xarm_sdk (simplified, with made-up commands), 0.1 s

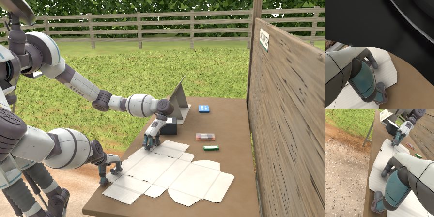R 477 -90 1, 3 6 -100, 42 90 6, 30, tips 24 23 134, 25 92 135, 9 54 93. L 626 215 2, -2 -5 -100, 42 91 -6, 29, tips 24 -24 133, 25 -92 135, 9 -55 93. Base. Camera 865 -1165 758, -11 93 -34, 99 11 -3
right.set_servo_cartesian([477.1, -90.1, 0.8, 176.5, 0.0, 154.9])
right.set_gripper_position(215)
right.move_thumb(24.2, 22.7, 133.6)
right.move_index(24.5, 92.0, 134.6)
right.move_middle(8.5, 54.3, 93.3)
left.set_servo_cartesian([626.5, 214.5, 2.5, -176.7, 0.1, 155.2])
left.set_gripper_position(205)
left.move_thumb(23.7, -24.1, 132.6)
left.move_index(24.5, -91.9, 134.7)
left.move_middle(8.8, -54.6, 93.1)
base.move(0.0, 0.0, 0.0)

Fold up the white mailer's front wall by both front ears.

right.set_servo_cartesian([478.4, -87.8, -2.0, 176.1, -0.1, 155.2])
right.set_gripper_position(195)
right.move_thumb(24.2, 25.7, 132.7)
right.move_index(24.3, 92.2, 135.1)
right.move_middle(8.5, 53.6, 92.8)
left.set_servo_cartesian([626.4, 212.6, -0.2, -176.1, -0.1, 155.4])
left.move_thumb(24.1, -24.4, 133.9)
left.move_index(24.5, -92.1, 134.7)
left.move_middle(8.3, -54.6, 93.0)
base.move(0.2, 0.2, 0.0)
